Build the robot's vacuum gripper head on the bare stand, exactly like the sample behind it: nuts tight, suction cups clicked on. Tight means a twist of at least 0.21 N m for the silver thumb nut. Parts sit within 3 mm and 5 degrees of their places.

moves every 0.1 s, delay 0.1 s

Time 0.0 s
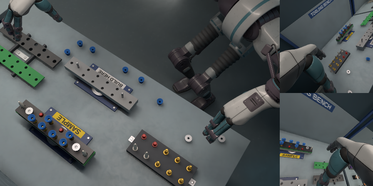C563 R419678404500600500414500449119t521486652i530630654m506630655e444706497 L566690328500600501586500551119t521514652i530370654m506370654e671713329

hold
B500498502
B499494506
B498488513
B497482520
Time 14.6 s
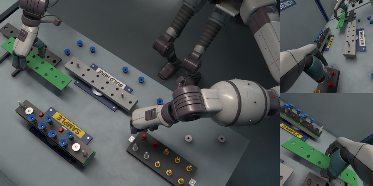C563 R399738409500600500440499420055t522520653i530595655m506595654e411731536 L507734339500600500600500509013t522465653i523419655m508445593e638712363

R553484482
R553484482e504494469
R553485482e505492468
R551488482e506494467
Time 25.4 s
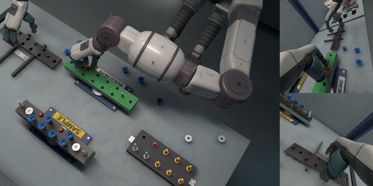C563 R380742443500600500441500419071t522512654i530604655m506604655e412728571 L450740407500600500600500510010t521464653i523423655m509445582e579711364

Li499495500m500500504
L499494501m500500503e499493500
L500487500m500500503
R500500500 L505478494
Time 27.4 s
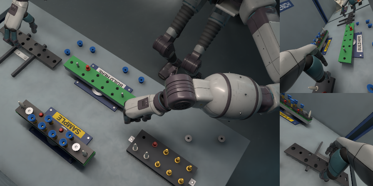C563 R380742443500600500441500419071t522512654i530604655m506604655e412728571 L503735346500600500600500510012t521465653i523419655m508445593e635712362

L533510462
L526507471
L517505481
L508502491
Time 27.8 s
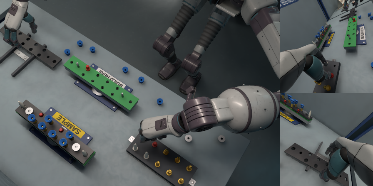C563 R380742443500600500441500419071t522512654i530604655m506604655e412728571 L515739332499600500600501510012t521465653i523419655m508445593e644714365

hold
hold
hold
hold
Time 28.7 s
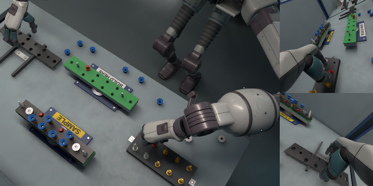C563 R380742443500600500441500419071t522512654i530604655m506604655e412728571 L516744330501600500600499509012t521465653i523419655m508445593e645716365

L500515501
L500508500t500495500i500505500
L500502499500501500500t500495500i500505500
Lt500495500i500505500
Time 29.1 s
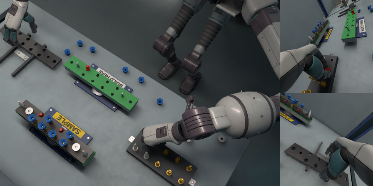C563 R380742443500600500441500419071t522512654i530604655m506604655e412728571 L516751331501600500600499509005t521460653i524423655m508445593e646717366

Lt500495500i500505500
Lt500499500i500501500
Lt501494498i501506498m500500499
L500499501t501489496i502511496m500501496
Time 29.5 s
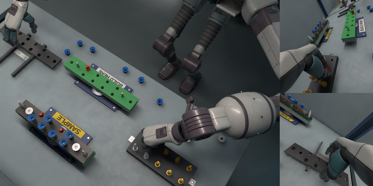C563 R380742443500600500441500419071t522512654i530604655m506604655e412728571 L516750330501600500600499508000t521457654i524427656m508445593e646717366

L500494501t502485494i503515494
L499486502m500500496
L494476508t502485495i502515495m500500496
L488470516m500500496
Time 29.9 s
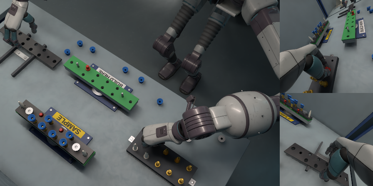C563 R380742443500600500441500419071t522512654i530604655m506604655e412728571 L516748331501600500600499508000t521455653i525428654m508446589e646717366

L481471526m500500496e486488495
L475476533e484489495
L471480539m500500496e481491495
L470482541500500500500
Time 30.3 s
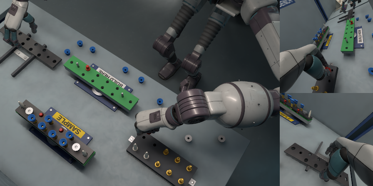C563 R380742443500600500441500419071t522512654i530604655m506604655e412728571 L509736340501600500600499508000t521455653i524429655m508446585e641712364

L470482541m500500496
L470482540
L469482541500500501500m500499497e471489495
L469483541e470487496
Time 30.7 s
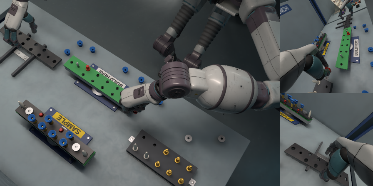C563 R380742443500600500441500419071t522512654i530604655m506604655e412727571 L497729358501600500600499508000t521455653i524429655m509445580e629709362

L469487543
L469493543
L470505541
L471513539e468499500
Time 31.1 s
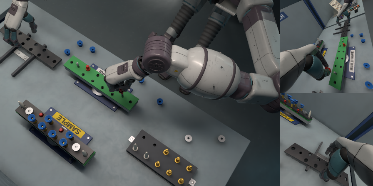C563 R380742444500600500441500419071t522512654i530604655m506604655e412728571 L484723375500600500600500508000t521455653i524429655m509445579e616705360

L475518534500499500500
L479517528
L487515518500500501500
L493513510
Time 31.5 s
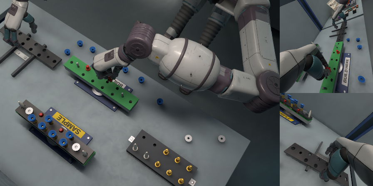C563 R380742443500600500441500419071t522512654i530604655m506604655e412728571 L473730390501600500600499509000t521455653i524429655m509445579e604706360

L498508504
hold
hold
hold
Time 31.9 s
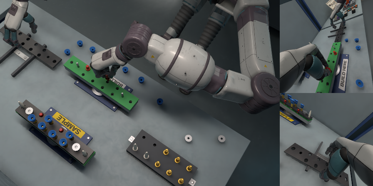C563 R380742443500600500441500419071t522512654i530604655m506604655e412728571 L471733393500600500600500509000t521455653i524429655m509445579e602708360

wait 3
L499502499
L498504499
L497508498
L496510497
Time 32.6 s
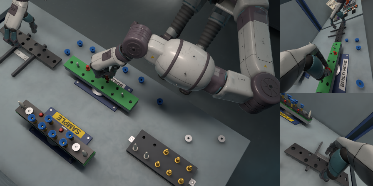C563 R380742443500600500441500419071t522512654i530604655m506604655e412728571 L471734392500600500600500509000t521455653i524429655m509445579e602709360

L497511498
L499510500
L501510501
L501509500t502489497i502511496
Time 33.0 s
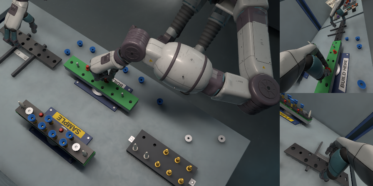C563 R380742443500600500441500419071t522512654i530604655m506604655e412728571 L470738392500600500600500509000t521455653i524429655m509445579e602711360

Lt501496499i501504499
L500502500t500501500i500499500
hold
Li500499500
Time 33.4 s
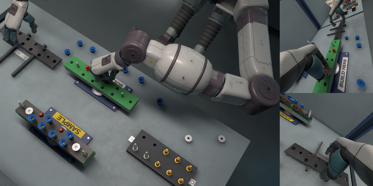C563 R380742443500600500441500419071t522512654i530604655m506604655e412728571 L470740392500600500600500509000t521456653i524428655m509445579e602712360

Lt500501500i500499500
Lt500503500i499497500
Lt500507500i498492500m500501503
Lt501507500i499493500m500500505
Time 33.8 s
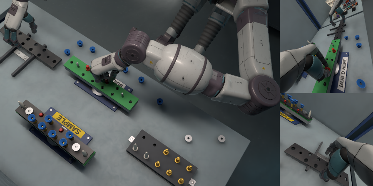C563 R380742443500600500441500419071t522512654i530604655m506604655e412728571 L470740392500600500600500509003t521458653i524426655m509445579e602713360

Lm500503507
L500499500t500502500m500500508
L500494500
L501487499m500499505e501490499
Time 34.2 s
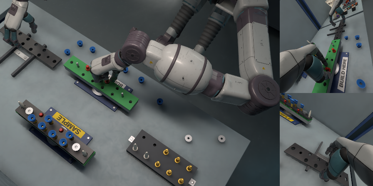C563 R380742443500600500441500419071t522512654i530604655m506604655e412728571 L470740392500600500600500509012t522465653i523419655m509447586e602713360

L505478494
L511473487m500500503
L520478476m500500503
L527488468
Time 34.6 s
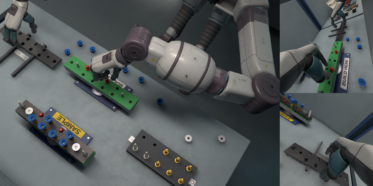C563 R380742443500600500441500419071t522512654i530604655m506604655e412728571 L472733389500600500600500509012t521465653i523419655m509446591e604708360

L532496462e537500500
L533500460e538500501
L534502459e537502503
L534504459e534505504
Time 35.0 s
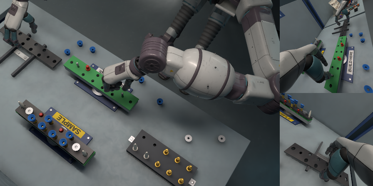C563 R380742443500600500441500419071t522512654i530604655m506604655e412728571 L484729374500600500600500509012t521465653i523419655m509446593e618708360

L533505459e534504505
L534508459
L533506459
L534507459
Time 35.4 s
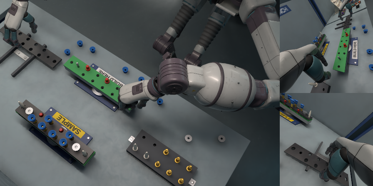C563 R380742443500600500441500419071t522512654i530604655m506604655e413727571 L498731357499600500600501509012t521465653i523419655m509446593e633710362

L533506460
L534506460e524500506
L533506461e522500506
L531506463e517500505
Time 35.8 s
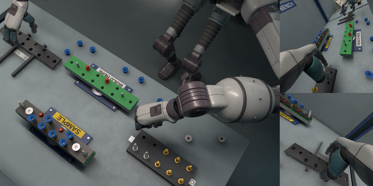C563 R380742443500600500441500419071t522512654i530604655m506604655e412728571 L512734340499600500600501509012t521465653i523419655m509446593e644712365

L526506468e512501504
L521505474e509500503
L515504481
L510504488
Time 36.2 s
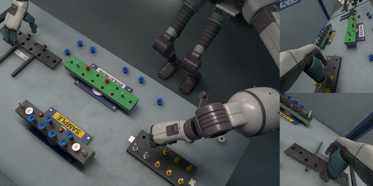C563 R380742443500600500441500419071t522512654i530604655m506604655e412728571 L524736326499600500600501509012t521465653i523419655m509446593e650712367

L506502494
L502501498
hold
L499500500500500499500
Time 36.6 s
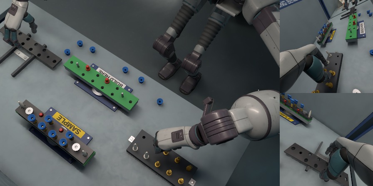C563 R380742443500600500441500419071t522512654i530604655m506604655e412728571 L526737323499600499600501509012t521465653i523419655m509446593e651712367

L500500500
hold
hold
hold
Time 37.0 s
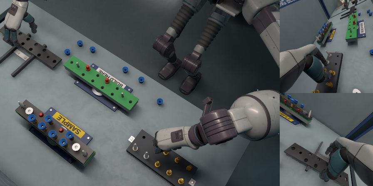C563 R380742443500600500441500419071t522512654i530604655m506604655e412728571 L526737323500600499600500509012t521465653i523419655m509446593e651712367

L500505500
L500512500
L501521500
L501525500t500499500i500502500
L500521500t500496500i500505500
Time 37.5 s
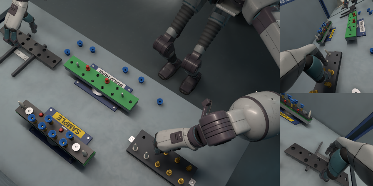C563 R380742443500600500441500419071t522512654i530604655m506604655e412728571 L527742323500600500600500509012t521465653i523419655m509446593e652714368

L500515500
L499507500500500501500t500496500i500505500
Lt500497500i501505500
L500500500t500497500i501505500
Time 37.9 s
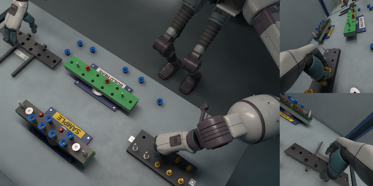C563 R380742443500600500441500419071t522512654i530604655m506604655e412728571 L527749323500600500600500509006t521461653i524424655m509446593e653717368

Lt500497500i501506500
Lt500496500i501505500
Lt500499500i500501500
L500499500t501496499i501506498m500500499
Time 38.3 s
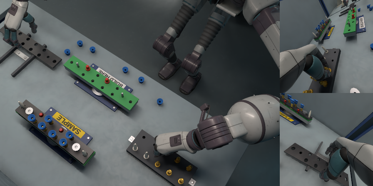C563 R380742443500600500441500419071t522512654i530604655m506604655e412728571 L526749323499600500600501509001t521459653i524429656m509446593e653717368

L500494500t501490497i502511496m500500496
L498487502t501485495i502516494
L492477508m500500496e494491497
L485471515t502485496m500500496e489487495
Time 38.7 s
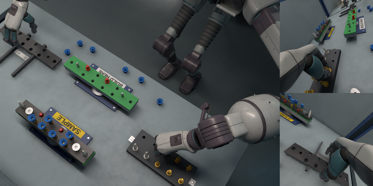C563 R380742443500600500441500419071t522512654i530604655m506604655e412728571 L526746323499600500600501509000t521457653i525430655m509446590e653716368

L475473524m500500496
L468481531m500500496
L463488535m500500496
L462488536e472494492
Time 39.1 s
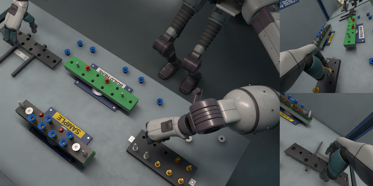C563 R380742444500600500441500419071t522512654i530604655m506604655e412728571 L517736333500600500600500509000t521457653i524430655m509446585e646712366

L461488537m500500496e470492492
L461487538e469493493
L461488538e468494494
L461489538m500499498e464494494
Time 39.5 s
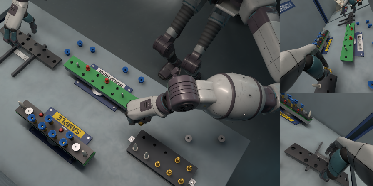C563 R380742443500600500441500419071t522512654i530604655m506604655e412728571 L501731348500600500600500509000t521457653i524430655m509446581e634710362

L461492538e463494495
L460494538e462495496
L460493538e461493498
L461495538e461494499
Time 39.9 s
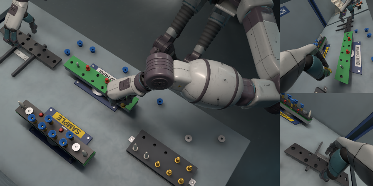C563 R380742443500600500441500419071t522512654i530604655m506604655e412728571 L484728364500600500600500509000t521457653i524430655m509445579e618707360

L461494538e459493501
L461495538e458495502
L460494538e457492504
L461496538499499501500
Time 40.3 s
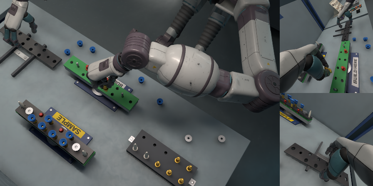C563 R380742443500600500441500419071t522512654i530604655m506604655e412728571 L468725380500600500600500509000t521457653i524430655m509445579e601704360

L462495537
L465498535
L471507528e468498508
L478517521e478503506
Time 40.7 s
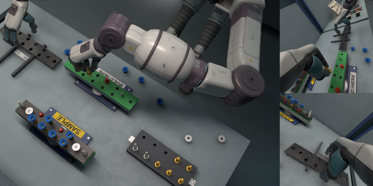C563 R380742443500600500441500419071t522512654i530604655m506604655e412728571 L452724395500600500600500510000t521457653i524430655m509445579e583702363

L488519511
L496517505
L500509500
hold
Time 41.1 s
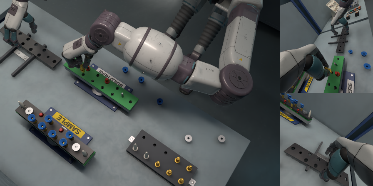C563 R380742443500600500441500419071t522512654i530604655m506604655e412728571 L446731401500600500600500509000t521457653i524430655m509445579e577704365

L500500500
hold
hold
hold
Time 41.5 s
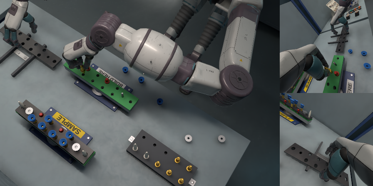C563 R380742443500600500441500419071t522512654i530604655m506604655e412728571 L446732401500600500600500509000t521457653i524430655m509445579e577705365

L499501500
L498503499
L497507498
L496510497
L498510498
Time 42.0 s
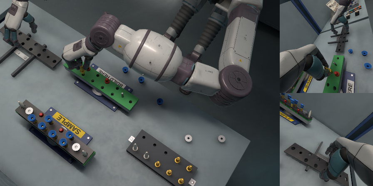C563 R380742443500600500441500419071t522512654i530604655m506604655e412728571 L445733401500600500600500509000t521457653i524430655m509445579e576706365

L500509500
L501509501
L500509500t503489497i502511497
L500506500t501496499i501504499
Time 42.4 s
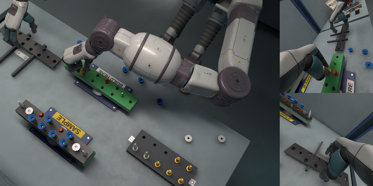C563 R380742443500600500441500419071t522512654i530604655m506604655e412728571 L445737400500600500600500509000t521457653i524430655m509445579e577708365

L500502500500501500500t500501500i500500499
Li500499500
Lt500501500
L500501500500499500500t500501500i500499500
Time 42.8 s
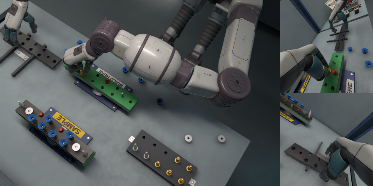C563 R380742443500600500441500419071t522512654i530604655m506604655e412728571 L445738400499600500600501509002t521459653i524429655m509445579e577709365

Lt500503500i499497500
Lt500507500i498491499m500500502
Lt501508500i499491500m500500505
Lt500504500i499494500m500503507
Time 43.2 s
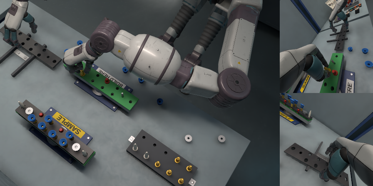C563 R380742443500600500441500419071t522512654i530604655m506604655e412728571 L445739400499600500600501509006t521462653i524425655m509445579e577709365

L500499500t501500500m500501509
L500493500m500499506
L500485500t500499500m500499505e499489500
L502475499e500483500
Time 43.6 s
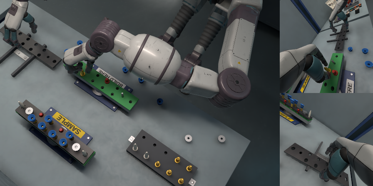C563 R380742443500600500441500419071t522512654i530604655m506604655e412728571 L445738400500600500600501509012t521465653i523419655m509446589e577709365

L506470496m500500503
L515476486
L525489476
L534499467e538503491
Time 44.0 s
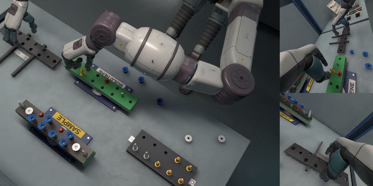C563 R380742444500600500441500419071t522512654i530604655m506604655e412728571 L448727398499600499600501509012t521465653i523419655m509446592e579703364

L539502463e544504491
L542504462501500499500e545506493
L542504463e544507495
L541504462e543506497
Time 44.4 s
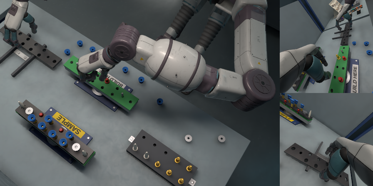C563 R380742443500600500441500419071t522512654i530604655m506604655e412728571 L463728383499600500600501509012t521465653i523419655m509445592e596705361

L541504462e543507498
L541504462e543505500
L541506462e541505502
L541504462e540504503
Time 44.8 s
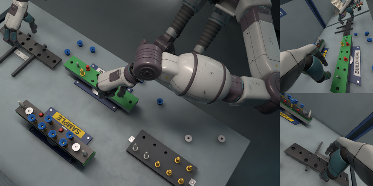C563 R380743443500600500441500419071t522512654i530604655m506604655e412728571 L480729368499600500600501510012t521465653i523419655m509445592e615708360

L541505462e537505504
L541506462e535505505
L541506462500501499500e535503507
L541506462e532503507
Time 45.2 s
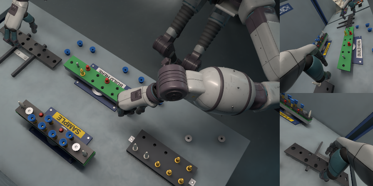C563 R380742443500600500441500419071t522512654i530604655m506604655e412728571 L497731352499600500600501510012t521465653i523419655m509445592e632710362

L541505463e529501507
L541507463e529504508
L541506462e526502508
L540506463e524501508
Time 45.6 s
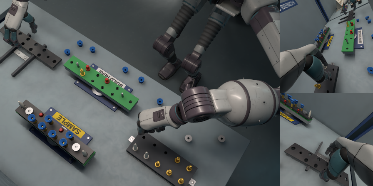C563 R380742443500600500441500419071t522512654i530604655m506604655e412728571 L515734336500600500600500509012t521465653i523419655m509445592e645711365

L538505465501500500500e520500507
L533504469
L527504475500500499500
L519505482
